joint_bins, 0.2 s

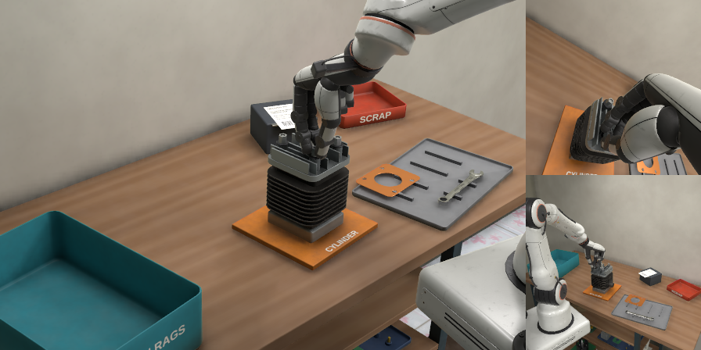R joints -34 -15 137 -48 37 52, 456 201 208, 0 0 -100, 100 2 0, 1, tips 22 55 177, 34 79 178, 8 77 178, -14 61 80, -31 59 72. Torso joints 508. Base. Camera -661 964 904, 75 -44 -49, -49 -87 2

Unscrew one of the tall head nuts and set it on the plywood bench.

128 127 127 129 130 126 6 128 125 128 128 131 128 128 130 128 128 128 128 128 128 128 128 128 128 128
